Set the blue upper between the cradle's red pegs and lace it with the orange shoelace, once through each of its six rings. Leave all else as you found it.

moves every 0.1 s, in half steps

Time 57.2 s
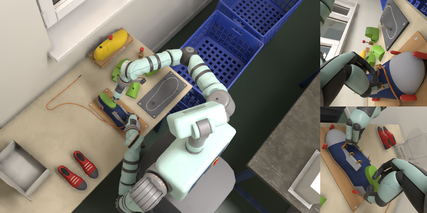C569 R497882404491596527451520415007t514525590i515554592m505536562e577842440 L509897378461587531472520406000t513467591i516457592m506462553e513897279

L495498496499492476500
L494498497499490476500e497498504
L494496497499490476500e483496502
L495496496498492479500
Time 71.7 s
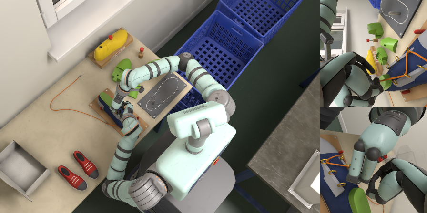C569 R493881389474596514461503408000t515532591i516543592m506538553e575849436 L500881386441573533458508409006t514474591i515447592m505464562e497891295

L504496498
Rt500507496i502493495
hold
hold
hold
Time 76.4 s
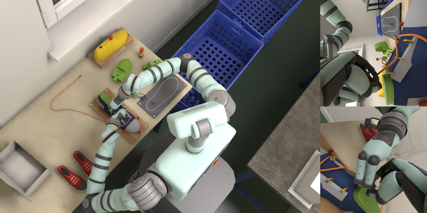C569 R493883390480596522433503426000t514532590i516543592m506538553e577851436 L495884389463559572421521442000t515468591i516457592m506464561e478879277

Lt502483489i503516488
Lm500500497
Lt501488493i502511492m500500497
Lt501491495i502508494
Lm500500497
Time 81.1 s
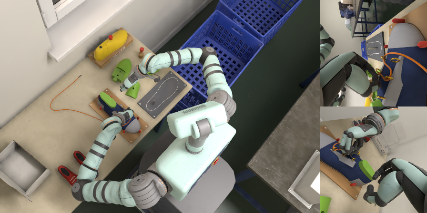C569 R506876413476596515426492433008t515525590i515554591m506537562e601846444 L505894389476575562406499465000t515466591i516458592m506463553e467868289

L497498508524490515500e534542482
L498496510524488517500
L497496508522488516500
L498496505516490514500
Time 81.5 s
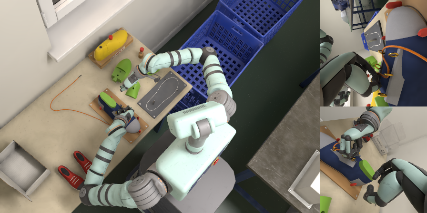C569 R507876413476596515426492433008t515525590i515554591m506537562e601846444 L504893392463560571410495457000t515466591i516458592m506463553e474877285

L499496503512492510500
hold
hold
L500498500501500502500
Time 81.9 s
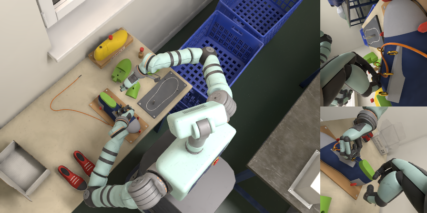C569 R506876413476596515426492433008t515525590i515554591m506537562e601846444 L504893393458554573412494454000t515466591i516458592m506463553e478880284

hold
hold
hold
hold
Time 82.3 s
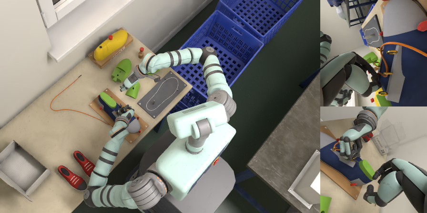C569 R506876413476596515426492433008t515525590i515554591m506537562e601846444 L503893393458554573412493454000t515466591i516458592m506463553e478880284

hold
R497502486503502501500
R491508471505504502500
R485514458510506502500
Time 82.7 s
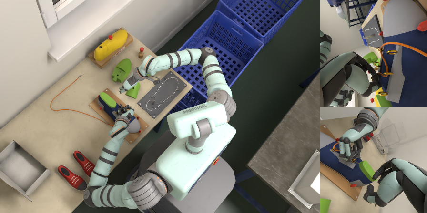C569 R505877410476596517425493434008t515525590i515554591m506537562e600847443 L504893393458554573412493454000t515466591i516458592m506463553e478880284

R481518447511508503500e461532482
R480520440511508503500e457538477
R482520444511508503500
R488522455511508503500
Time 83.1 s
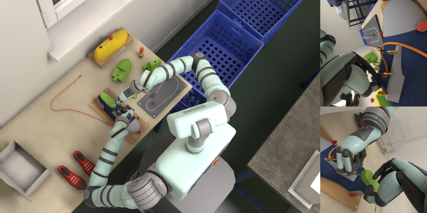C569 R501882398476593526421497439008t515525590i515554591m506537562e591854439 L503893393458554573412493454000t515466591i516458592m506463553e478880284

R499524467508506503500
R505524479505504502500
R506522490505502502500
R504520498
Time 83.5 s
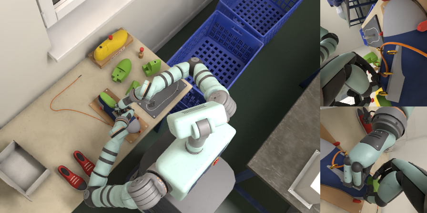C569 R501887394475592532419498441008t515525590i515554591m506537562e589860435 L503893393458554573412493454000t515466591i516458592m506463553e478880284

R499516503500500500500
R498510501
R498506501
hold
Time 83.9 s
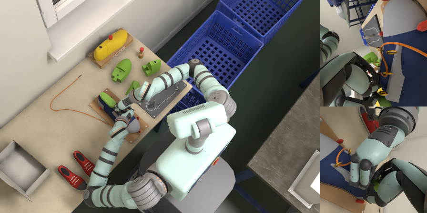C569 R500891394475591532419499442008t515525590i515554591m506537562e589861435 L503893393458554573412493454000t515466591i516458592m506463553e478880284

R502498499
hold
hold
Rt500505500i500495500
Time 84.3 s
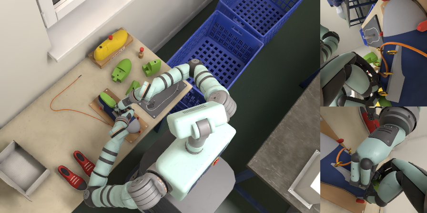C569 R500891394475591532419499441008t515525590i515554591m506537562e589861435 L503893393458554573412493454000t515466591i516458592m506463553e478880284

hold
Ri500495500
Ri501495500
Rt500501500i501495500
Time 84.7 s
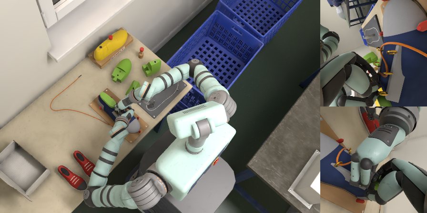C569 R500891395475591532419499442001t515529591i515548592m506537562e589861435 L503893393458554573412493454000t515466591i516458592m506463553e478880284

Rt500502500i501495500
Rt500503500i500496500
Rt500504500
Rt500504500
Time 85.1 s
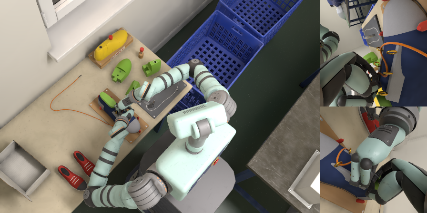C569 R500891395475591532419499442000t514531591i516544592m506537562e589861435 L503893393458554573412493454000t515466591i516458592m506463553e478880284

Rt500501498i500497498
Rt501504497i501494496m500500498
Rt501508495i502491494m500500497
Rt501509495i502491494
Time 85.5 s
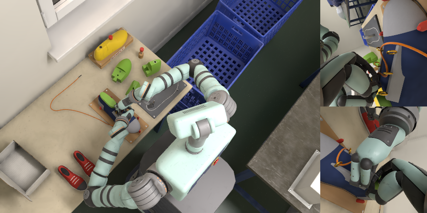C569 R500891395475591532419499442000t514531591i516543592m506537561e589861435 L503893393458554573412493454000t515466591i516458592m506463553e478880284

Rt502513492i503487491m500500497 Lt501486491i503513490
Rt502515490i503486489 Lt500494495i501505495m500500502
Rt502516490i503485489m500500497 Lt500503499i500495499m500501506
Lt499506500i499491500
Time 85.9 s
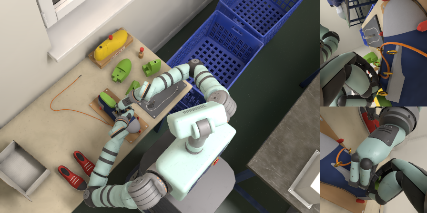C569 R500891394475591532419499442000t515531591i516543592m506537557e589861435 L503893393458554573412493454000t515468590i516455591m506463557e478880284

Ri503485488m500500497 Lt499506500i499491500
Li499494501m500500502
Li500498500m500500504
Rm500500498
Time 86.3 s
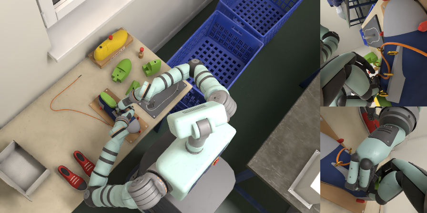C569 R500891395475591532419499442000t515531591i516543592m506537555e589861435 L504893393458554573412493454002t514471590i515448592m506464560e478880284

L501496497t500503501
L502496495
R500496500 L505492493
R499494503 L507486487t501503501
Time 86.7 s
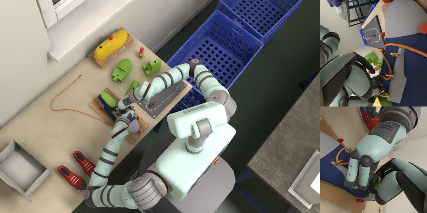C569 R500891395475591532419499441000t515531591i516543592m506537553e589861435 L504892392458554573412493454004t514473590i515448591m506464562e478880284

R498488505501500502500 L510480486
R497480508 L512476485t500499500
R498476513501502502500 L509472482499500498500
R499474519498504501500 L499470480495498496500
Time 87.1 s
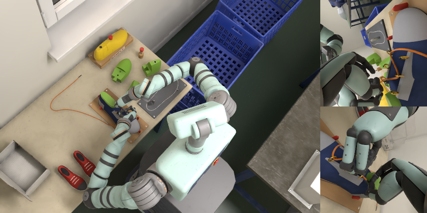C569 R500887397475591532418498442000t515531591i516543592m506537553e589859436 L506887388458555572412494453004t515473591i515448591m506464562e477879283

R500472530498508501500 L483470473489494492500
R502470546499514498500 L464470460484490486500
R502468564499516498500 L451470453481488481500
R503466580497518499500 L445472452478486480500e457446466
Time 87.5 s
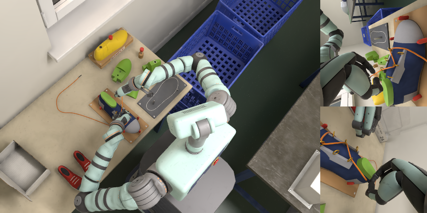C569 R499882407478592533414498450000t515531591i516543592m506537553e592854439 L499882380460566563414497448004t515473590i515448591m506464562e469871278

R505466588497518499500 L443472451476486481500e460442462
R504464590499518498500 L443472451476488481500
R504464590499518498500 L443474451478486480500
R504464590499518498500 L443472451478486480500
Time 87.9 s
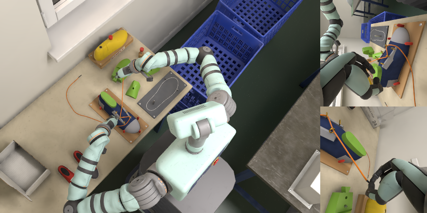C569 R500874430485593534407498464000t515531591i516543592m506537553e597846444 L484876367466583544421501439004t515473590i515448591m506464562e461857269

R504464590499518498500 L443472451476486481500
R504464590499518498500 L444472453476486481500
R504464590497520499500 L445474452478486480500
R504464590497520499500 L443474451478486480500e495452469
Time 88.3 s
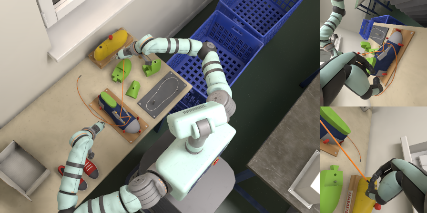C569 R501866451491594534403499478000t515531591i516543592m506537553e599839446 L472871356476594526428501430004t515473590i515448591m506464562e458842260

R504464590499518498500 L447476455479488482500
R504464590499518498500 L456478462483490484500
R504464590499518498500 L470484473487492489500
R504464590499518498500 L488492486493496495500
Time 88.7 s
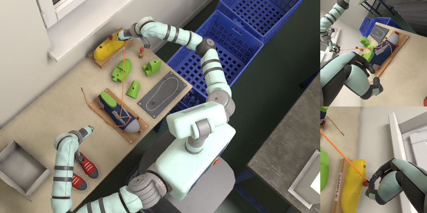C569 R502859471497594533400500491000t515531591i516543592m506537553e596833447 L463867348486598514433501426004t515473590i515448591m506464562e457834255

R504472577497516499500 L497496495
R505488556496512500500
R502516539489508501500
R502552526479504499500
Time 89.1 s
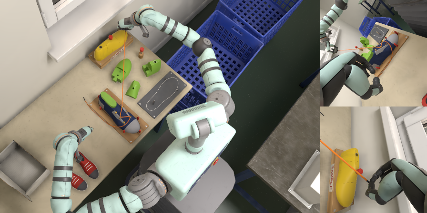C569 R502860483500597525400500499000t515531591i516543592m506537553e591831446 L463867348486598513433500425004t515473590i515448591m506464562e457834255

R502578517470500500500
R503588514467500501500
R501578511471500501500
R503556505482500500500
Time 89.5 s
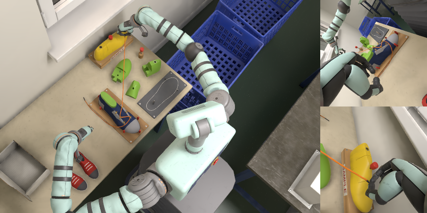C569 R502879486500600502400500499000t515531591i516543592m506537553e584838443 L463867348485598513433500426004t515473590i515448591m506464562e457834255

R503532501491500500500
R504510498
hold
hold
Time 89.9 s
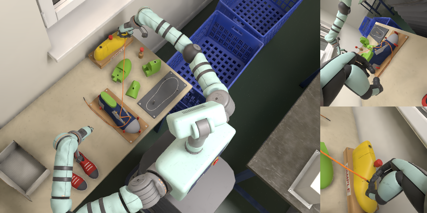C569 R502882486500600500400500499000t515531591i516543592m506537553e582840442 L463867348485598513433500426004t515473590i515448591m506464562e457834255

hold
hold
hold
hold
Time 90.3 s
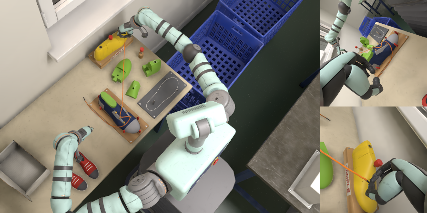C569 R502882486500600500400500499000t515531591i516543592m506537553e582840442 L463867348486598513433500426004t515473590i515448591m506464562e457834255

hold
hold
hold
R494498485
R484498470500498500500
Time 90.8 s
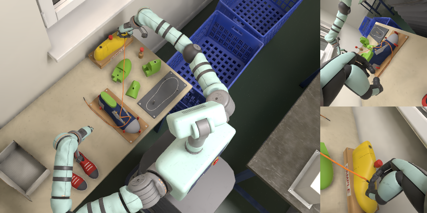C569 R502882485500600500400500499000t515531591i516543592m506537553e582840442 L463867348485598513433500426004t515473590i515448591m506464562e457834255

R473496453500496500500
R465496437500496500500
R461496430500496500500
R461496430500496500500
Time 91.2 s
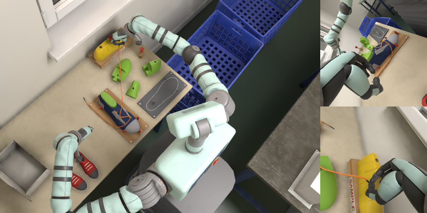C569 R494882472500600500400500496000t515531591i516543592m506537553e581842441 L463867348485598513433500426004t515473590i515448591m506464562e457834255

R459498431500496500500
R460504433500494500500
R463516438
R465528446498496501500
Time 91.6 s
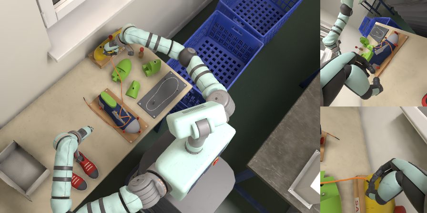C569 R486883459501600501400501493000t515531591i516543592m506537553e577844439 L463867348485598513433500426004t515473590i515448591m506464562e457834255

R466536452
R468542456500496500500
R471544457
R472544458501498502500
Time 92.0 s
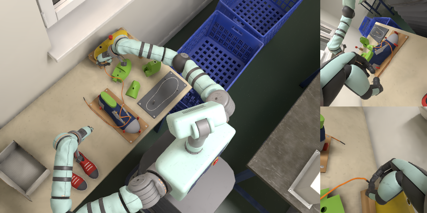C569 R477894447501600500400501490000t515531591i516543592m506537553e570849434 L463867348485598513433500426004t515473590i515448591m506464562e457834255

R478542466501498502500
R485540476
R492538484
R497536490
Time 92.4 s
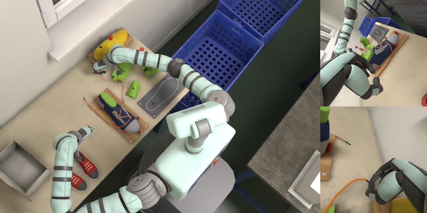C569 R472902442501600500401501489000t515531591i516543592m506537553e566853429 L463867348485598513433500426004t515473590i515448591m506464562e457834255

R500534491
R501532493
R499526494
R500516496
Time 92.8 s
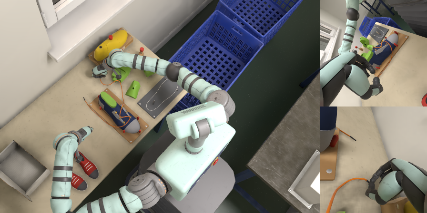C569 R472911440501600500401501489000t515531591i516543592m506537553e564856425 L463867348485598513433500426004t515473590i515448591m506464562e457834255

hold
hold
R504496500
hold
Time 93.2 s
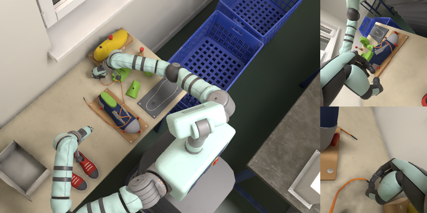C569 R471912440500600500401500489000t515531591i516543592m506537553e564856425 L463867348486598513433500426004t515473590i515448591m506464562e457834255

hold
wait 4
Rt501509495i501492494 L501500515500502500500t500502500i499498500
R504494500t499500500i500499500 L498504535500504500500
R503494501t500499500i500501500 L496512561500506500500t500502500
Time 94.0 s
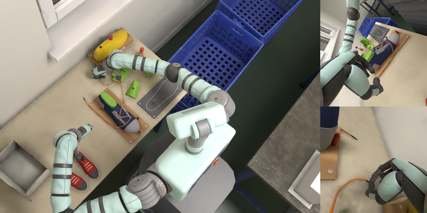C569 R472912440500600501401500489000t514531591i517543592m506537553e564856425 L462868352486598513432500427006t515474591i515447591m506464563e456836259

R503490501t500498500i499502501 L493516582499508498500
R503476501t500497500i499503500 L490518593497510499500
R504460500t500492501i499510500m500499504 L491520599498510501500
R504438498t500494500i499510499m500500505 L492520601501510502500
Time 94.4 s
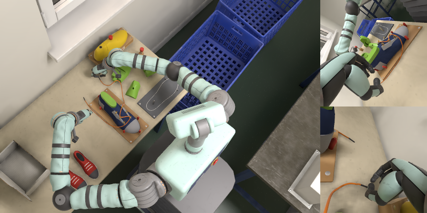C569 R471908440500600500401500489001t514528591i516547592m506537554e565855427 L460873372488599512427500432007t515475590i515446592m506464563e453842281

R504418498t500497499m500501506 L491520599501510502500
R504410498t500500499m500500505 L492522597501510502500
R505410497500498500500m500500504 L491528591501508502500
R512414496500496500500i499500500e504458521 L491538574501506502500
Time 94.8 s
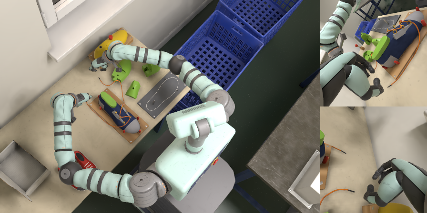C569 R472889440500600501401500489008t514525590i515554592m506537561e567848432 L457879393490599513422500438007t515475590i515446592m506464563e457844305

R523424492500492500500 L495546559
R550442483504480503500 L497554547
R577460478506468503500 L497558538
R596476472509462504500 L497558533
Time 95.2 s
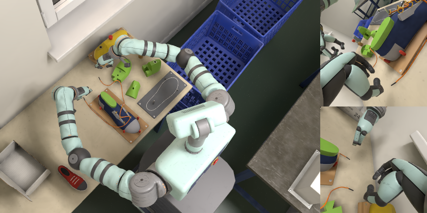C569 R482876437498600504403499475008t514525590i515554592m506537562e577844439 L456891405490599513421500439007t515475590i515446592m506464563e464847319

R608486469509458504500 L497558529
R611488467509454504500 L499554519
R611488467509454504500 L500550509
R607488467509456504500 L501542502
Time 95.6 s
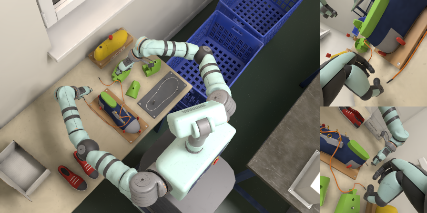C569 R506874431491599511417498444008t514525590i515554592m506537562e599845444 L455904410489599513421500439007t515475590i515446592m506464563e471850328

R597490470508458503500 L501532497
R574492477505468502500 L500520496500500500500
R546494485503480501500 L500508496
R522498491
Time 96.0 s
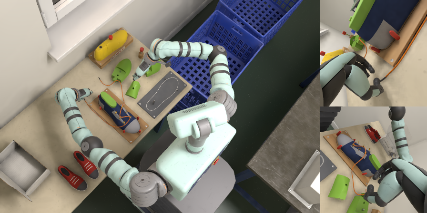C569 R522872426485598513432500426008t514525590i515554592m506537562e613843444 L455910410490599513421500439007t515475590i515446592m506464563e474850331

R507498496499496498500 L503498496
hold
R499496498500500500500
hold
